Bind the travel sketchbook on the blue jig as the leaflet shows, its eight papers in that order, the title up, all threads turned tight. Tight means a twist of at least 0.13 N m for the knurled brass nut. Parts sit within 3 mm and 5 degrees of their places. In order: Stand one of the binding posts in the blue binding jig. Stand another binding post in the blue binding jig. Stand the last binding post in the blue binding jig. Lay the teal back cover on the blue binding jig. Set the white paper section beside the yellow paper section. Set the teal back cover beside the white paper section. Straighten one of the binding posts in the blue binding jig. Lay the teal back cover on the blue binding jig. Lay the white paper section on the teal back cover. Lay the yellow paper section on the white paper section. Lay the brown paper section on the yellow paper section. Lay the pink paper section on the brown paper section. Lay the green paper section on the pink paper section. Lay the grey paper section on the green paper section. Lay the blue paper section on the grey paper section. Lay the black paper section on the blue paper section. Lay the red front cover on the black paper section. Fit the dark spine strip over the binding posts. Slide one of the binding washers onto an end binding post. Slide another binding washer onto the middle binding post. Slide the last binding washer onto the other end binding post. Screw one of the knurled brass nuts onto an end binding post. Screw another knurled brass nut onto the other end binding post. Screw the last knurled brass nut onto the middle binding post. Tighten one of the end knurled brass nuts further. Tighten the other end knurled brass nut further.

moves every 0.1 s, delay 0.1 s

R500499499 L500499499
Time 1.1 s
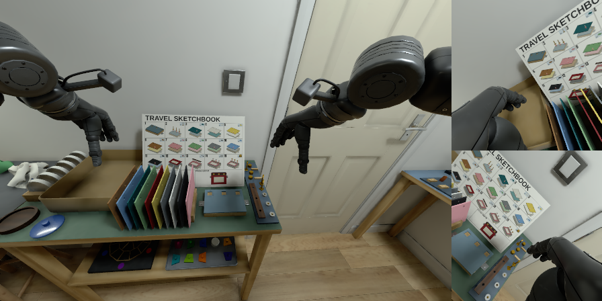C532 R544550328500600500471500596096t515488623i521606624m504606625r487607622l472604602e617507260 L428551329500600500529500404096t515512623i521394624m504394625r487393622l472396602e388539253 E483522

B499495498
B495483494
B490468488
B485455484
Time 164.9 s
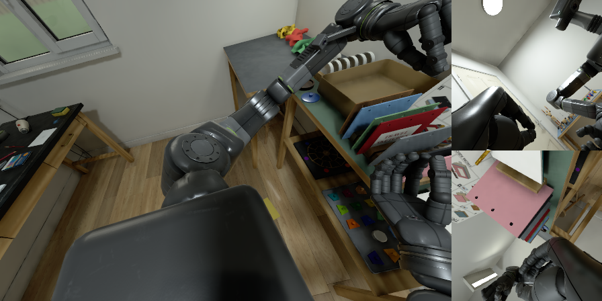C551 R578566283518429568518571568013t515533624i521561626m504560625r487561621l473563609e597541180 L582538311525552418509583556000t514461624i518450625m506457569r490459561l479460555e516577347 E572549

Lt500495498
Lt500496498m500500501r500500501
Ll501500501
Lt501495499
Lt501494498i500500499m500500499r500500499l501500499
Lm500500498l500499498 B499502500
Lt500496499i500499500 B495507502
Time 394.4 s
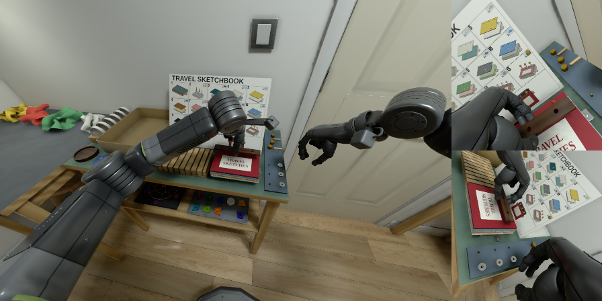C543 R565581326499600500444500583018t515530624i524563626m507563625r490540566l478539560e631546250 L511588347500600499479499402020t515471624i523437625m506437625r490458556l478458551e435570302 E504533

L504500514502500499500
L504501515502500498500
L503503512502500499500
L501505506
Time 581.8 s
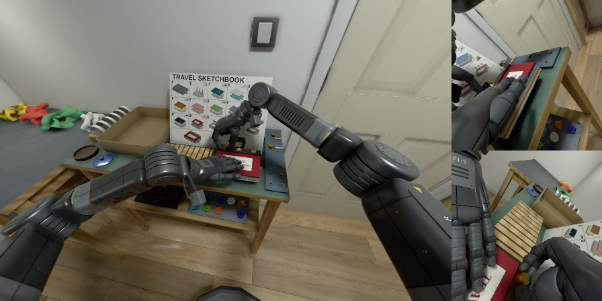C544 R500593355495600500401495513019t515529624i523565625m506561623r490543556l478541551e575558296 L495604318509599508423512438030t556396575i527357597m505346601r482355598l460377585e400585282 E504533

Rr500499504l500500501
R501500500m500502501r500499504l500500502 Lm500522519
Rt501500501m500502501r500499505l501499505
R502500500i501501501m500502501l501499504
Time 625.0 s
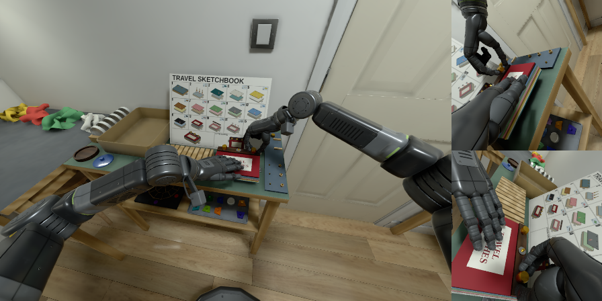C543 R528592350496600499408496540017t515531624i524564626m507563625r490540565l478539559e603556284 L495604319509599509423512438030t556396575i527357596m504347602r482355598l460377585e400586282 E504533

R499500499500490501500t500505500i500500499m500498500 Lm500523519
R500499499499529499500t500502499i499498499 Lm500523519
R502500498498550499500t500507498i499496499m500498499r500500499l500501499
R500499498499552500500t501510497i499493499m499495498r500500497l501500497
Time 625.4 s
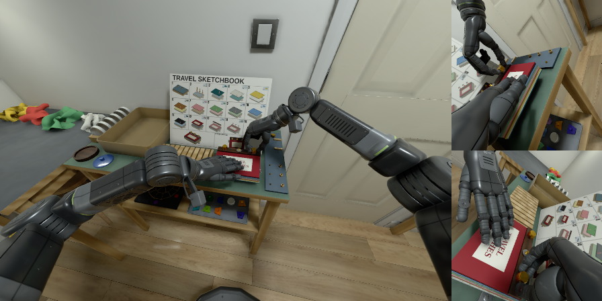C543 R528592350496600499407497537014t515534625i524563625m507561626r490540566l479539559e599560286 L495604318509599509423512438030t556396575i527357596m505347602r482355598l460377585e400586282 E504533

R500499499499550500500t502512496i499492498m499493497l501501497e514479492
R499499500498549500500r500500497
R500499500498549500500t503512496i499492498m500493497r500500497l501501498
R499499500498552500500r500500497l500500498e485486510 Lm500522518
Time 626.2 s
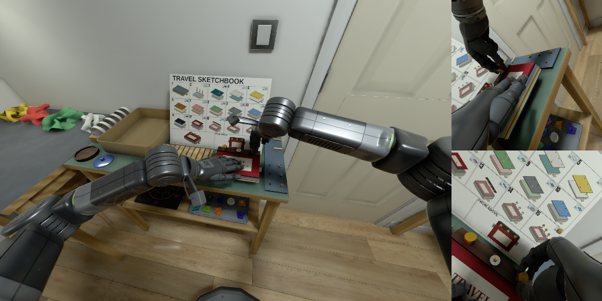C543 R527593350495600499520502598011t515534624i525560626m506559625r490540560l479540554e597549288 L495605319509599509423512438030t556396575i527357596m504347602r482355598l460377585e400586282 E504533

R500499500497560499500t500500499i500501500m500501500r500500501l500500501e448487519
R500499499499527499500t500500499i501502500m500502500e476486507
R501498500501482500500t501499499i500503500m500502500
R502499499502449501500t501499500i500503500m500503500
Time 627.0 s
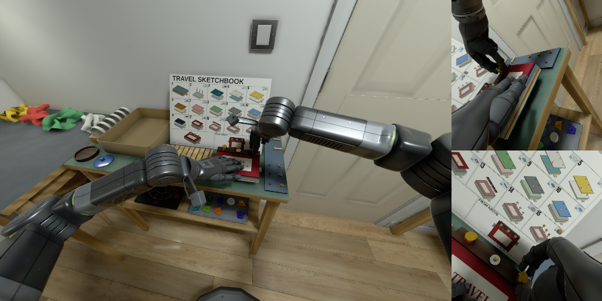C543 R527593350496600499499501600020t515529624i525565625m506564625r490540561l478540554e597547288 L495605319509599509423512438030t556396575i527357596m504347602r482355598l460377585e399586282 E504533

R500499500503446502500i499500500m500501500l500500503
R500498500503450502500r500500502
R500499500502451501500r500500502
R500498501502452501500r500500502l500500502
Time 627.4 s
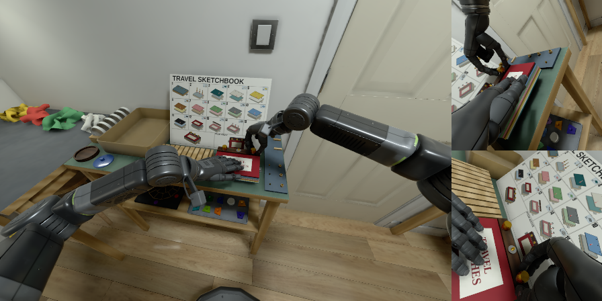C543 R527593350496600499435498576021t515529624i524565625m507565625r490540563l478540557e605552283 L495605319509599509423512438030t556396575i527357596m504347602r482355598l460377585e399586282 E504533

R500499501502449501500t500504501i500495500m500496501r500500503l501499502
R500500500503445501500e470518518
R499500499503460501500t500504500i500494500m500495500
R499500499501499500500t500506500i500500499m500499500
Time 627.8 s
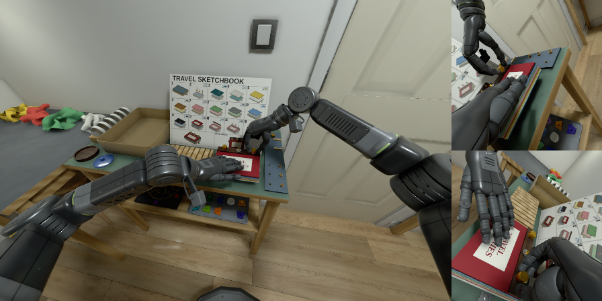C543 R528592350495600499402496519015t515532625i524563626m506562626r490540566l479539559e599558286 L495604319509599509423512438030t556396575i527357596m504347602r482355598l460377585e400586282 E504533

R501499499499535499500t500503499i500498499m500499499
R502499498498551500500t501508498i499496499m500497499r500501499l500500499
R500499499498551501500t502511496i499492498m499493497r500500497l500500497
R499499499498550500500t502513496i498491498m499491497l501500497 Lm501521519
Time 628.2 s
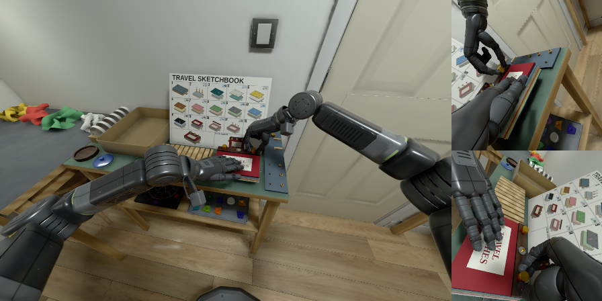C543 R528592350496600499417497555012t514535624i524562626m507562626r490540566l479539559e603558284 L495604318509599509423512438030t556396575i527357596m504347602r482355598l460377585e399586282 E504533

R499499500498550500500t502512496r500500497e498501501
R500499500498552500500m500494497r500500497l501501497e489508507
R500499500497556500500r500500497 Lm501521518
R500499500497561500500t502508497i499495498m500496498r500500499l500500499 Lm500520518
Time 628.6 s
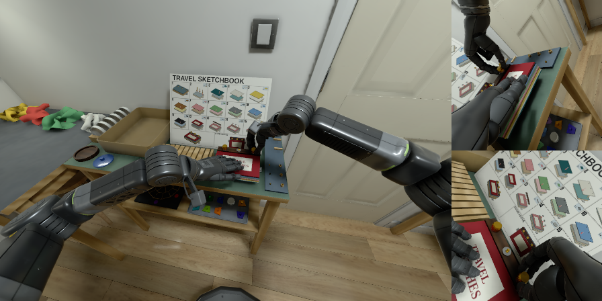C543 R527593350495600499468499595011t514535624i524561626m506560625r491540562l479539555e604557284 L495604319509599508423512438030t556396575i527357596m505346602r482355598l460377585e400586282 E504533

R500498500497562500500t500502500i500499500m500499500r500500501l500499501
R500498500498557499500t500499500i500501500m500501500r500500502l500500502
R500498500499536499500i500502500m500502500l500500502
R500499500500515499500t500499499i500503500m500502500 Lm500520517
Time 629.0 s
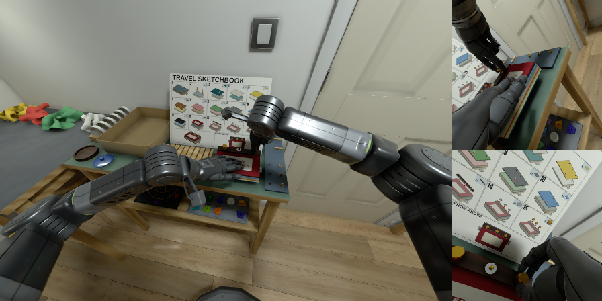C543 R527592350495600499542503591014t514532625i524562626m506560625r491540562l479539556e591556291 L495604318509599508423512438030t556396575i527357596m505346601r482355598l460377585e400586282 E504533

R501499499500503500500t500499500i500503500m500503501
Rt501497499i500503500m500503500
Rt501498500 Lm500522518
Rr500500501
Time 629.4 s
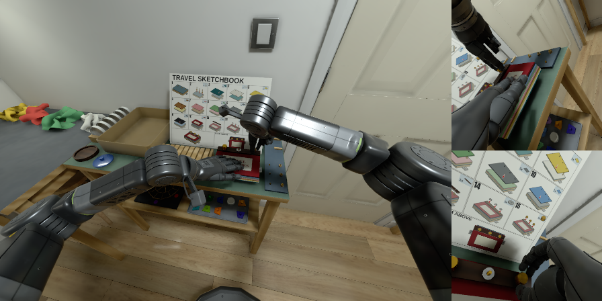C543 R527592350495600500548502588020t514530624i524565626m506564625r491540563l479539557e588556292 L495604318509599508423512438030t556396575i527357596m504346601r482355598l460377585e400586282 E504533

R500500500500499500500r500500502l500500501
R501500500500483500500i500499500l500500502e514498494 Lm500522519
R501500500501461500500
R502499499502444500500r499501501l500500502
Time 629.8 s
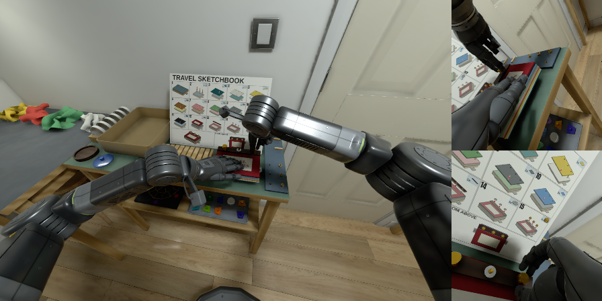C543 R527593350496600499537502593021t514529624i524565626m506564625r491540565l479539558e589556292 L495604318509599508423512438030t556396575i527357596m505346601r482355598l460377585e400586282 E504533

R501500499503438501500
R501500499503439501500r500500501e531503481
R500500500503444501500r500500501
R500499500503447501500
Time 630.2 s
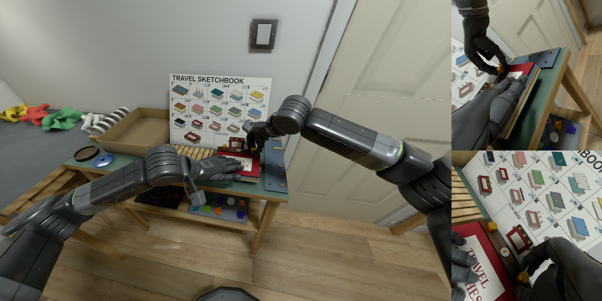C543 R527593350496600498461500592021t514529624i524565626m506564625r490540566l479539560e602558285 L495604319509599508423512438030t556396575i527357596m504346602r482355598l460377585e399586282 E504533

R500499500503447502500 Lm501522519
R500499500503448502500t501503500i500497500m500498500
R500499500503446501500t501505500i500494500m500496500 L498509498
R500500500503445500500t501505500i500494500m500496500
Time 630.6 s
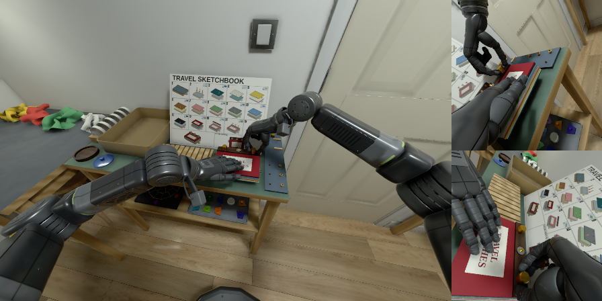C543 R527593350496600499412496547018t515530624i524563626m506564625r490540566l479539560e603561284 L495604319509599508423512438030t556396575i527357596m504346602r482355598l460377585e400586282 E504533

R500499500502472501500t500505500i500498499m500495500e483499510
R500499499500513500500t500501500i499497499m500499500
R501499499498543499500t500506498i499495499m500499499r500500499l500500499 Lm500523519
R501499498498551500500t501511496i499493498m500497498r500500497l501500497
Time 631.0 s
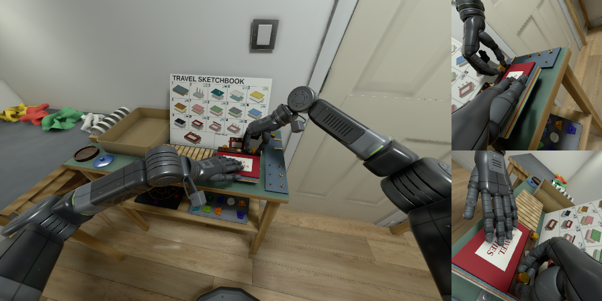C543 R528593350496600499404496529014t515532625i524561626m506561626r490540566l479539560e598561287 L495605318509599508423512438030t556396575i527357596m505346602r482355598l460377585e400586282 E504533

R500499499498551500500t501512496i499492498m500494497
R500499500498552500500m500493497r500500497
R500499500498553500500i498492497r500500497l501500497
R500499500498555500500
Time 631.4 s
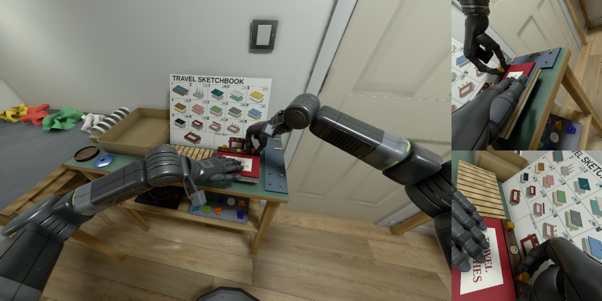C543 R527593350496600499443499582011t514535624i524560626m506561625r490540563l479539557e605558283 L495605319509599508423512438030t556396575i527357596m504347602r482355598l460377585e400586282 E504533

R500499500498559500500t502511497r500500497
R500499500497562500500r500500497l500500498
R500499500497564500500i498493498m500495498
R500499500497564500500t501506498i499497499m500498499r500500499e450494523
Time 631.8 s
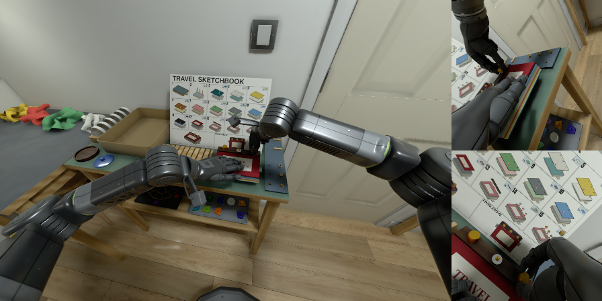C543 R527593350495600499515502599011t515534624i524559625m506560625r490540559l479539554e598556288 L495605319509599508423512438030t556396575i527357596m504347602r482355598l460377585e400586282 E504533

R500499500497563499500t500501500i500501500m500501500r500500502l500500501e447484521
R501499499499535499500t500499500r500500502e472474510
R501498499501490499500t500499500i500502500m500502500
R502499499502454500500t500498500i500503500m500502500 Lm500522519
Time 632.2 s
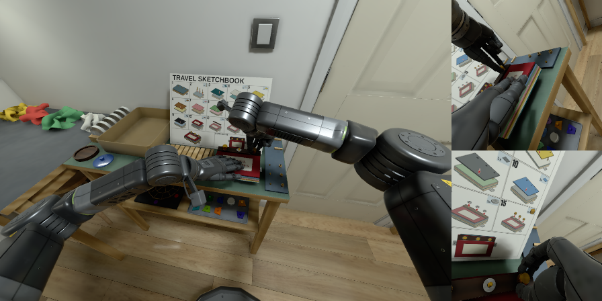C543 R527593350496600500570503571015t514532625i524561626m506562625r490540560l479539554e581550295 L495604318509599508423512438030t556396575i527357596m505347602r482355598l460377585e400586282 E504533

R503500499502440500500i500503500m500503500
R502500499503437501500t500498499m500501500
R500499499503438501500t500499499
R500499499503440501500i500501500r500500502l501500502
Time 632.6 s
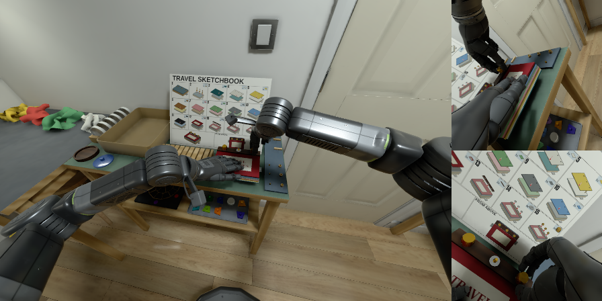C543 R527593350496600499503501600019t514530624i524564625m506564625r490540561l479539554e596550289 L495604319509599508423512438030t556396575i527357596m504347602r482355598l460377585e400586282 E504533

R500499500503444501500t501499500l500500503e521509486
R501499500503447501500m500501501r500500502
R500498501503449502500r500500502
R500499500503450502500r500500502l500500502
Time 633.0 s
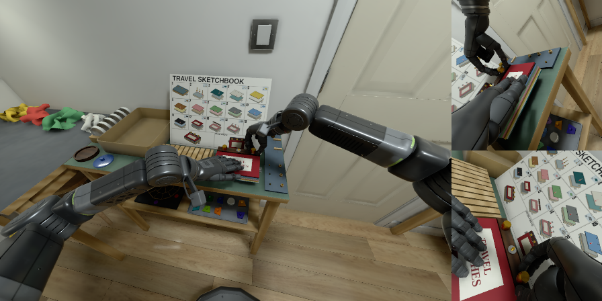C543 R527593350497600499436499577020t515529624i524564626m507564625r491540563l478539557e605554283 L495605319509599508423512438030t556396575i527357596m504347602r482355598l460377585e400586282 E504533

R500499501503448501500t500504501i500494500m500494500r500501503l500500502
R500499500503446500500e470518517
R499499500502459501500i500494500m500494500
R500500499500496501500t500506499i499500499m500499499
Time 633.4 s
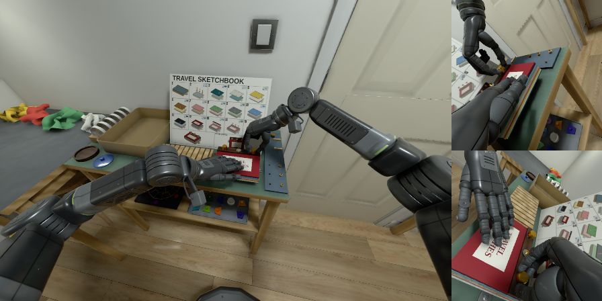C543 R527593350496600499402496520014t515532625i525561626m506560626r491540566l478539559e599559286 L495604319509599509423512438030t556396575i527357596m504347602r482355598l460377585e400586282 E504533

R501499499499532500500t500505499i499497499m500498499
R502500498498550499500t500510497i499495498m500496498r499500498l501500499
R500499498498552500500t502512496i499491498m499493497r499500497l501500497
R500499499498551500500t503512496m499492497e514480492
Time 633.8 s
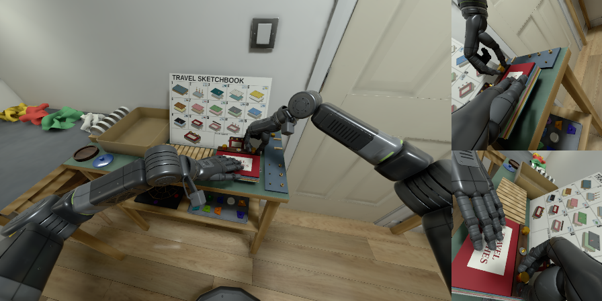C543 R527593350496600499416497553012t514534624i524561626m507560626r490541565l479539559e602560285 L495604318509599508423512438030t556396575i527357596m504347602r482355598l460377585e399586282 E504533

R500499499499549500500r500500497
R500499499498549500500r500500497l501501498
R499499500498553500500i498492497l501501498
R499499500497557500500r500500497l500500498e473487517
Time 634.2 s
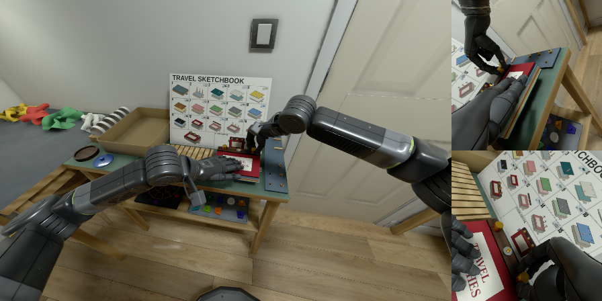C543 R527593350495600499465499594011t515534624i525560626m506559625r490540561l479540555e605554283 L495604318509599508423512438030t556396575i527357596m504347602r482355598l460377585e400586282 E504533

R499499500497561500500t502512496l500500498
R500499500497562500500t502510497i498494498m500495498
R500499500497562499500t501504499i499498499m500498499r500501500l501500500e448494523
R499499499497558499500t501500500i500501500m500501500r500500501l501500501e449487519
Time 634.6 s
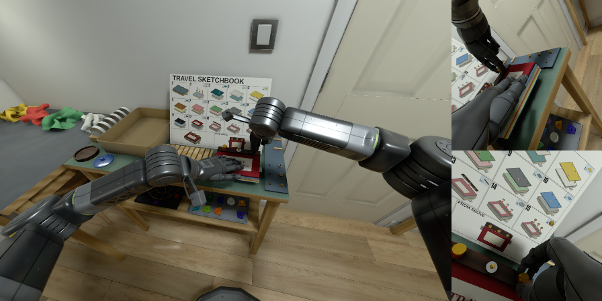C543 R527593350495600500541503591011t514533624i524559625m506558625r490540559l479540553e593551290 L495604319509599508423512438030t556396575i527357596m504347602r482355598l460377585e400586282 E504533

R500499499499523499500t500499500i501502500m500502500e479485507
R500498500501479500500i500502500m500502500r500500501l500500501
R502499499502447500500t501498500i500503500m500502500
R502499499502438501500t501497500i500504500m500504500
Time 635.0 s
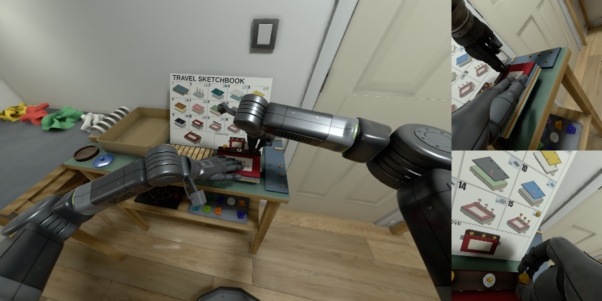C543 R527593350496600500554503584015t514531625i525561625m506561625r490540560l479540554e585547293 L495604318509599508423512438030t556396575i527357596m505346602r482355598l460377585e400586282 E504533

R501500499503437501500 Lm500522518
R500499500503438501500t500499500i500502500r500500502l500500502
R500499500503441501500
R500498500503445501500i499500500r500500502 Lm500522518
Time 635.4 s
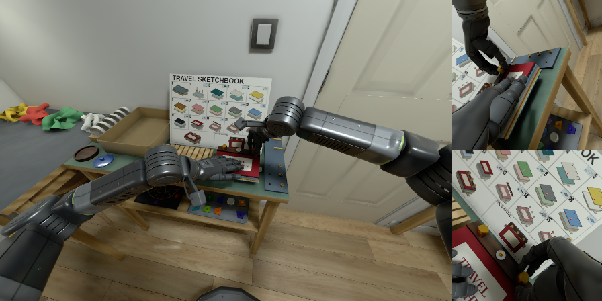C543 R527593350496600499477500597021t515529625i525565625m506564625r490540562l478540556e601551286 L495604319509599508423512438030t556396575i527357596m504347602r482355598l460377585e400586282 E504533

R501499500503448501500r500500502l500500502
R501499500503450501500r500500502
R501499500503450501500m500501500r500500502
R499499500503447501500r500500502l500500501
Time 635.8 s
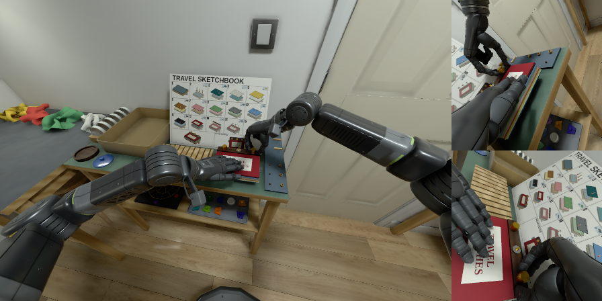C543 R528593350496600499422498562021t515529625i524565625m506564625r490540564l478540558e605555283 L495604319509599508423512438030t556396575i527357596m504347602r482355598l460377585e400586282 E504533

R499500500503445501500e466515519 Lm501521518
R499499500502456501500
R499500499501475501500l501499501
hold
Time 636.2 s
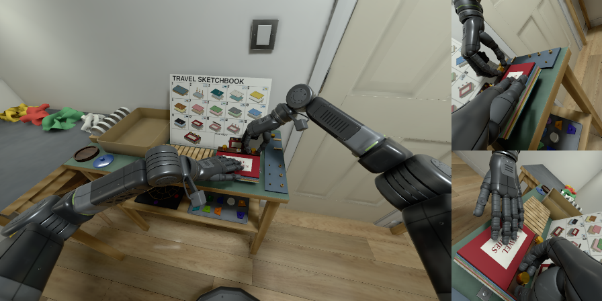C543 R527593350495600499400495504022t515529625i524565625m506565625r490540566l478540559e595561288 L495605319509599508423512438030t556396575i527357596m505347602r482355598l460377585e400586282 E504533

hold
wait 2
Rt500499500
R501500500
hold
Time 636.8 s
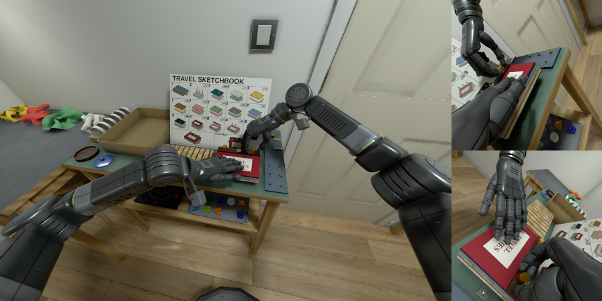C543 R527593350495600499400495502021t515529624i524565625m506565625r490540566l479539559e593561289 L495605319509599508423512438030t556396575i527357596m504347602r482355598l460377585e400586282 E504533

hold
R501500500
hold
Rt500498500
Rt500502500i500497500m500497500
Rt500504500i500495500m500495500
Ri500495500
Rt500505500m500495500
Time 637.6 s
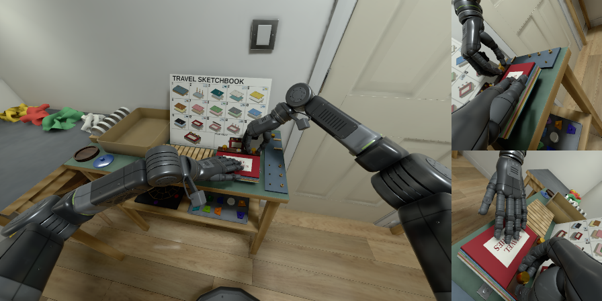C543 R528593350495600499400495502016t515531624i524562626m506562626r490540566l479539559e593561289 L495605319509599508423512438030t556396575i527357596m504347602r482355598l460377585e400586282 E504533

Rt500504500i499500500m501500500
Rt500501499i499498499m500499499
Rt501509497i499493498m500495497r500500499l500500499
Rt502517494i499489497m499490496r500500497l500500497
R501499499500505500500t502521492i498487496m499488495l501500497
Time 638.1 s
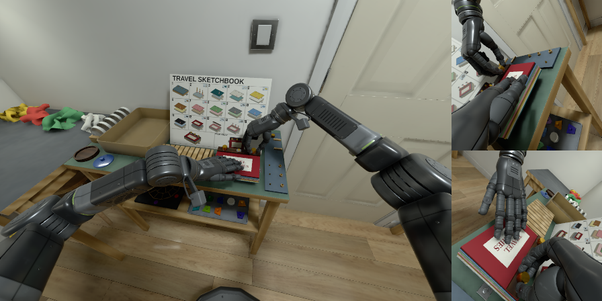C543 R528593350495600499400495502012t515534624i524561625m506561625r490540565l479539559e593561289 L495605319509599508423512438030t556396575i527357596m505347602r482355598l460377585e400586282 E504533

R501499499499523499500r500500497
R501499499498541499500t502521492r500500497l501501498 Lm500522519
R501499499498551500500l500500498
R500499499498552500500r500500497l500500498e524488486
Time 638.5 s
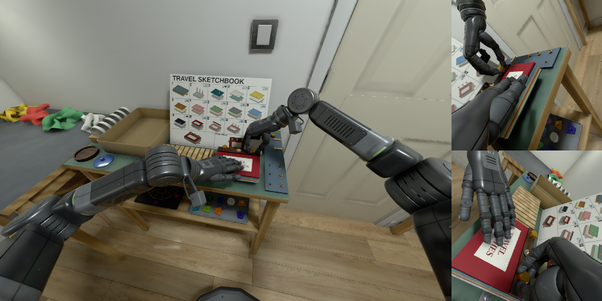C543 R528593350496600499406497535010t515535624i524560626m505560625r490540562l479540556e599561286 L495605319509599508423512438030t556396575i527357596m504346602r482355598l460377585e400586282 E504533

R500499499498551500500r500500497l500500498 Lm500522519
R500499500498551500500e504490498
R500499500498553500500r500501498l500501498
R500499500498557500500
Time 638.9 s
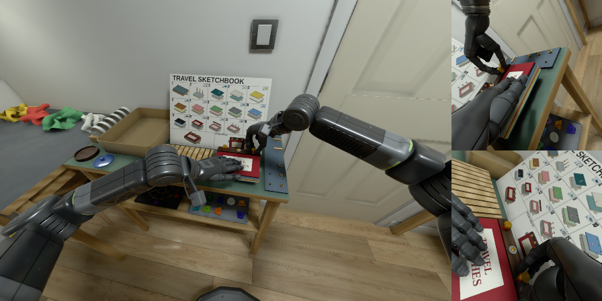C543 R527593350496600499448499586010t515535624i524560626m505560625r491540559l479540553e605557283 L495605319509599508423512438030t556396575i527357596m504346602r482355598l460377585e400586282 E504533

R499499500498560500500
R500499501497563500500r499501499l500501499e462491522
R500499501497563500500
R500499501497563499500e448490523
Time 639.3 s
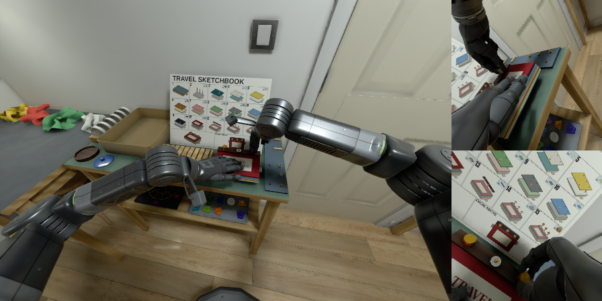C543 R527593350495600499524502597010t514535624i524559625m505559625r490541557l478541552e596555289 L495605319509599508423512438030t556396575i527357596m504346602r482355598l460377585e400586282 E504533

R500499500497560499500r500501499l500501499e448482519
R501499500498541499500
hold
hold
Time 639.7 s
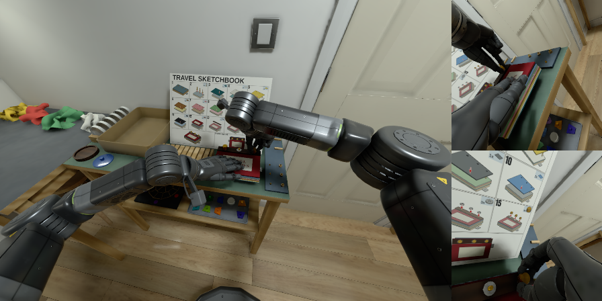C543 R527593350496600500578504562010t513534624i524558625m505559625r490542556l478542551e579549295 L495604318509599508422512438030t556396575i527357596m505346602r482355598l460377585e400586282 E504533

Lm499523519
hold
Rt502511496i499495498m500495498e500495500
Rt500499500i500499500m500499500
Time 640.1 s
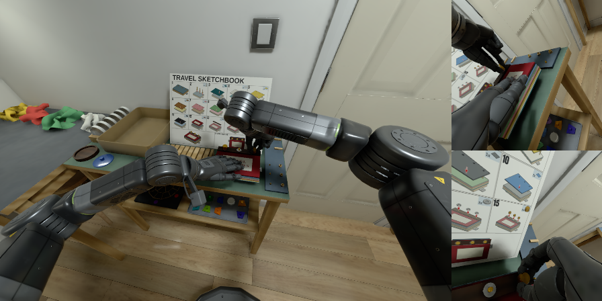C543 R527593350496600500579503562010t513534624i524558625m505559625r490542556l478542551e578549295 L495604318509599508422512438030t556396575i527357596m504347602r482355598l460377585e400585282 E504533

Ri500501500m500501500e501491499
Rt500499500i500502500m500502500
R500499499500488501500t500501500m500501500e511491496
R500499499501467501500t500500499i500501500m500501500
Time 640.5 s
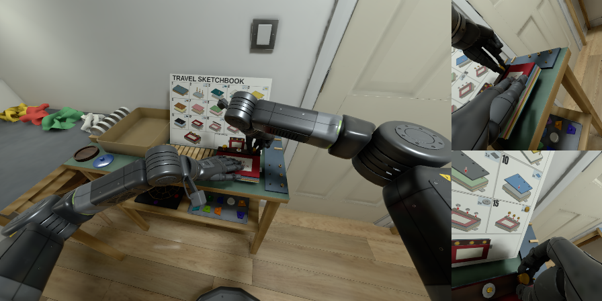C543 R527593350496600500578504562015t513531624i524560625m505561625r490542556l478542551e578546295 L495604319509599508422512438030t556396575i527357596m504347602r482355598l460377585e400586282 E504533

R501499499502447501500t500497500i500504500m500504500
R502500499503438500500m500504500e553503479
R502499499504438500500m500503500 Lm500522518
R501499499504438501500t501499500i500502500r500498503l500499501
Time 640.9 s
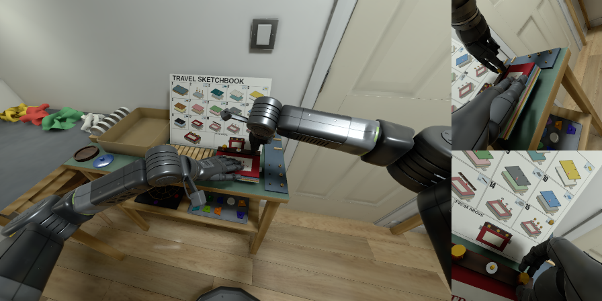C543 R527593350496600499524502597020t513529624i524564625m505564625r490542556l478542551e591546290 L495604318509599508422512438030t556396575i527357596m504347602r482355598l460377585e400585282 E504533

R500499499503441501500m501500500r500498506l501498505e533507480 Lm501521518
R501499500503445501500r500499505l500498504
R500498501503449501500t501500500r500500503l501498506
R500499501502451501500r500500502 Lm501521518
